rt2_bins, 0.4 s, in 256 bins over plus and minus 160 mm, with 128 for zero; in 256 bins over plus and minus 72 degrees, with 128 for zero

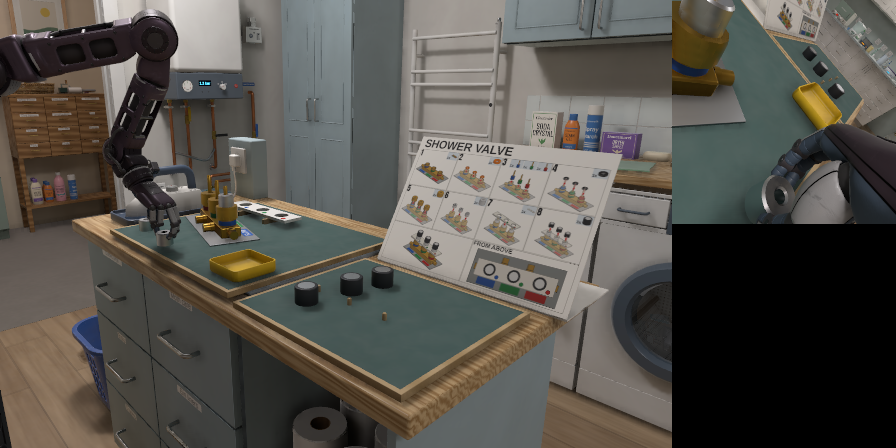R 78 -452 52, 0 0 -100, -71 -70 0, 29, tips 13 18 104, 20 59 105, 5 60 105, -8 34 49, -17 33 44. Base. Camera -1066 -524 372, 93 -26 -27, -27 -96 0

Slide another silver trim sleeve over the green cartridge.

0 158 104 172 128 128 137 210 128 128 128 128 128 128 128 128 128 128 129 127 128 129 128 128 128 128
